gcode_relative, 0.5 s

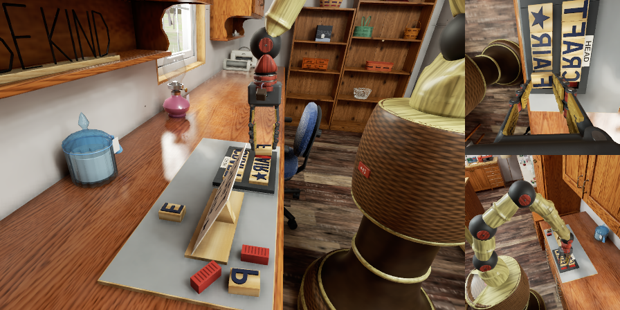R 505 -64 76, -8 2 -100, 97 -24 -8, 49. Camera 656 652 396, -7 -89 -45, -100 6 4

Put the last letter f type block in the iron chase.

G91 G1 X1.1 Y-1.0 Z-15.9 A0.0 B0.0 C0.0 S38.0
